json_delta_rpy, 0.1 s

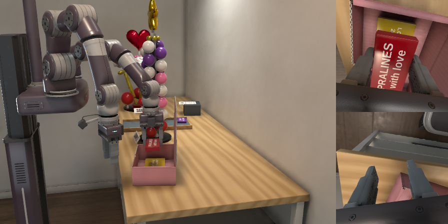R 235 -446 137, 0 0 -100, -34 94 0, 50. L 411 -248 109, 2 -3 -100, 98 -19 3, 57. Base. Camera 228 -1518 572, 19 95 -25, 98 -19 -1

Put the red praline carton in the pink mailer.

{"left": {"position": {"x": 1.1, "y": -2.1, "z": -17.2}, "rotation": {"roll": -0.2, "pitch": -0.3, "yaw": 0.0}, "grip": 0.57}}
